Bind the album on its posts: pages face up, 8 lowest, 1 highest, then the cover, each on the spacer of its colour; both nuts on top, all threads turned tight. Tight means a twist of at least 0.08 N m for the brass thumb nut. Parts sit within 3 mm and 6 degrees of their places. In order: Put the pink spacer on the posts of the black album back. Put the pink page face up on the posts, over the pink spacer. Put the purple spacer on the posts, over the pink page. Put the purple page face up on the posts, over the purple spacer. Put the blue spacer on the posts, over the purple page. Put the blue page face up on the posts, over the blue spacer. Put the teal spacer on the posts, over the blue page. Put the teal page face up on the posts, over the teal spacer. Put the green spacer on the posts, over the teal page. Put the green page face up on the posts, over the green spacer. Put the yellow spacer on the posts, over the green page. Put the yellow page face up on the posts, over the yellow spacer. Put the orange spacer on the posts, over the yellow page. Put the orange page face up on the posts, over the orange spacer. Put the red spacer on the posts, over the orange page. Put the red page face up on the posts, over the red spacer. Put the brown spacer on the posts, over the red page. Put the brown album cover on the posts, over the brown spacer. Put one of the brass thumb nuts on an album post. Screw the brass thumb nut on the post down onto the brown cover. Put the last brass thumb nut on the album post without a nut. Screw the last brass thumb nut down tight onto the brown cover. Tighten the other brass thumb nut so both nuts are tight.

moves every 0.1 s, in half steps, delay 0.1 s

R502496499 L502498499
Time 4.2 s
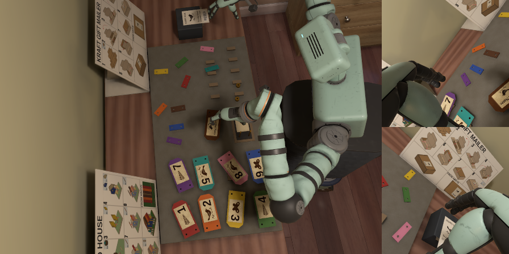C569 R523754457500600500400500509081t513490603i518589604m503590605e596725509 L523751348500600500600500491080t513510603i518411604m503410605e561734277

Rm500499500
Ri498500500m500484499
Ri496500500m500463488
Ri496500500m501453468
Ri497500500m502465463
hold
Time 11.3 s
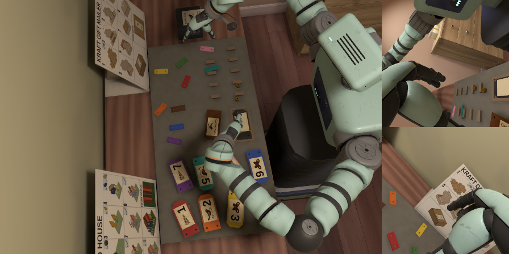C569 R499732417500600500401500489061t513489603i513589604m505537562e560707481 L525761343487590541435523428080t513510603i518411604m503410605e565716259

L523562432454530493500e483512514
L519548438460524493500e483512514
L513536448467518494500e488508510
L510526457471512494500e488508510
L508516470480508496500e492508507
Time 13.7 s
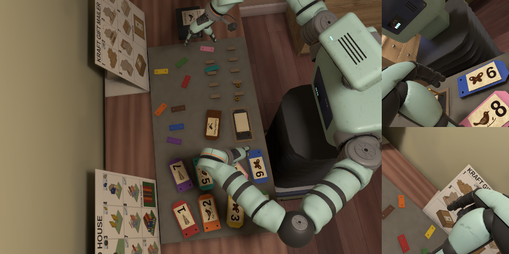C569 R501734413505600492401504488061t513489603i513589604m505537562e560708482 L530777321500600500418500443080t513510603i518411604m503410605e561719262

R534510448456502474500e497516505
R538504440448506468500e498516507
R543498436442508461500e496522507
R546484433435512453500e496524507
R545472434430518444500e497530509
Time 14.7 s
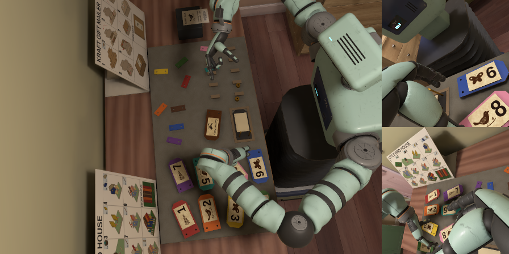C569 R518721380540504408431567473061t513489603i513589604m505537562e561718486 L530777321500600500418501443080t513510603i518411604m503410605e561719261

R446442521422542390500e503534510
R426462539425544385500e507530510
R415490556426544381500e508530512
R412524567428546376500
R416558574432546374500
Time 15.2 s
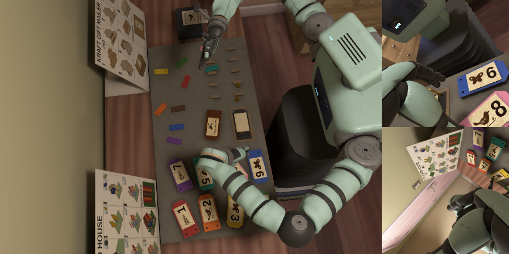C569 R499706388463435433494573432061t513489603i513589604m505537562e564726490 L530777321500600500418501443080t513510603i518411604m503410605e561719262

R431588576436546375500
R453612573441546376500e514526512
R481628569446548380500e514526510
R508636560452546385500e516518510
R529630552458544390500e512514507
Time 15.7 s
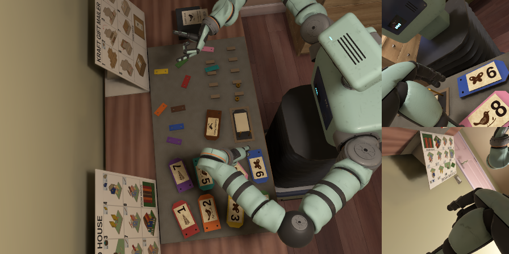C569 R481735410401503490510512401061t513489603i513589604m505537562e568733494 L530777321500600500418501443080t513510603i518411604m503410605e561720261

R543616545464542398500e510514505
R550600539469542407500e505514503
R549578537475540418500e505512503
R545556532478536427500e506514505
R542540527481530437500e503514503
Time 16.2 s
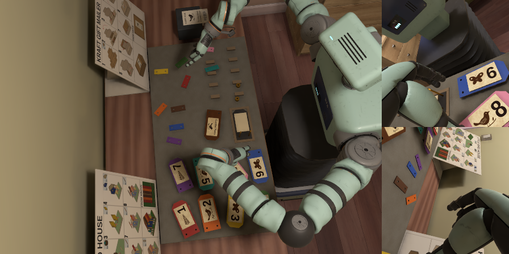C569 R493768424444582509466488407061t513489603i513589604m505537562e573735496 L530777321500600500418501443080t513510603i518411604m503410605e561719262

R538530522484526446500e503512503
R534520517486522454500e500506500
R531512511489516464500e498510499
R525506507492512473500e498508499
R518502503494508481500e498510501
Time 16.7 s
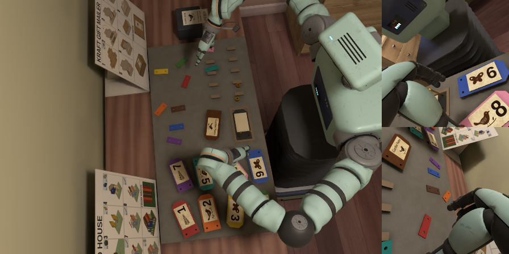C569 R504777429491600503442497419061t513489603i513589604m505537562e574737497 L530777321500600500418500443080t513510603i518411604m503410605e561719262

R511498501497504490500
hold
R502496499
hold
hold
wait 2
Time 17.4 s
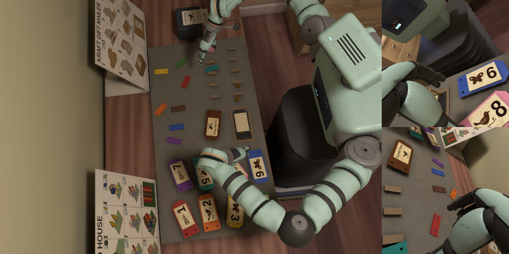C569 R507778430500600500438500421061t513489603i513589604m505537562e575738497 L530777321500600500418500443080t513510603i518411604m503410605e561720261

R504494499
hold
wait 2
Rt500504501i500497501 L502498499t500497501i500503501m500504500
Rt500508501i500492501 L502502499t500495501i500505501m500505500
Rt500511497i500489497 L502508499m500505500
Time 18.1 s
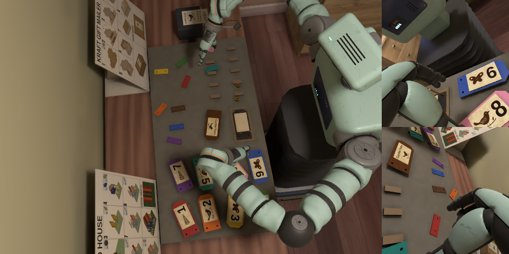C569 R507777430500600500438500421058t513492604i513587604m505537562e575737497 L530777321500600500418500443080t513509604i518413605m503412605e561720262

Rt500512491i500487490 L504514499t500495500i500505500m500505500
R502500501500498500500t500512487i500489487 L502522499t500495501i500502501m500501500
R502506508500496500500t500510489i500491490 L501530498t500483502i500510502m500505501
R503518522500488500500t500511493i500491495 L501538498t500497500i500502500m500501500
R503532537500480500500t500502499i500499499 L502542499500500500500t500488500i500508500m500505500
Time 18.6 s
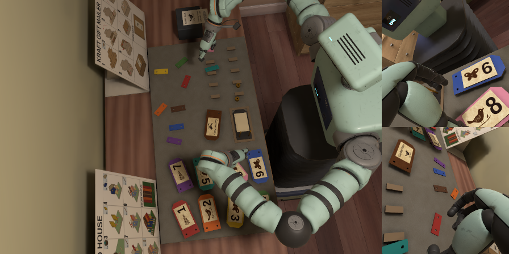C569 R507779431500600500441500419029t513510592i513567592m505537562e575738497 L530784321501600500418501443063t513496606i518422607m504419606e560723262

R502550556498472501500t501511498i502489497m500500498 L502542499t501481499i500512500m500508500
R503566570498464501500t500503500i500497500m500500501 L502542499500500500500t500505499i500496499m500501500
R503572577500462500500t500507498i501493498m500500499 L502540499t500513499m500497500
R502568575501462502500t500497500i500502501m500500501 L501534498502500499500
R504556560501468502500t500499500i500499500 L501526498
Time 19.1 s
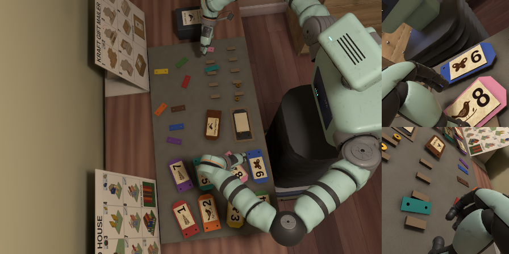C569 R507796449500600498468498405016t513519590i514559590m505537562e579746499 L530796321501600500418501443063t513497605i518421606m504421606e558729262

R503540545502476499500i499503501 L502516499500500500500
R504522526502484499500 L502508499
R503508510 L501502498
R503500503502498501500
R502498499
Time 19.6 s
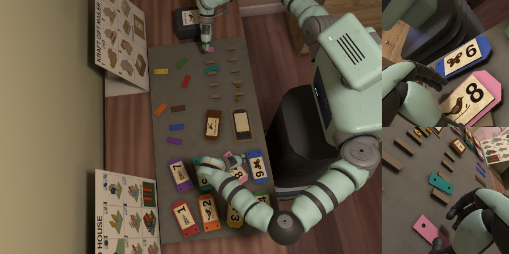C569 R507804458500600498483498401019t513518590i514562591m505537562e579753498 L530800321502600501418502443069t513501605i518419605m504420606e557732263

hold
hold
R502502499 L502504499
R502508499 L504510499
R502512499 L504514499
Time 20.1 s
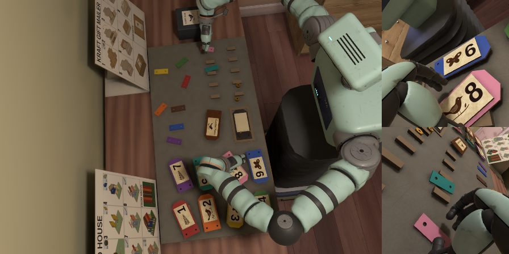C569 R507805458500600499484499401019t513518590i514562591m505537562e578754498 L530801321501600501418502443069t513501605i518419605m504420606e557732263

R502514499 L502514499
R502512499 L501514498
R503510497 L503510497
R503506497 L504506499
L502502499
